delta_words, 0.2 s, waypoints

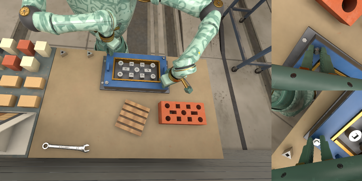R -83 611 424, 0 100 0, 81 0 -59, 16. L 225 612 241, -1 100 0, -93 -1 -38, 16. Base. Camera 691, 10 94 32, 99 -10 0

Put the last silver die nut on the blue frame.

R left 1 down 3 near 2 cw 27 close 16 L right 1 down 1 near 2 tipnear 1 cw 26 close 16 B500500500
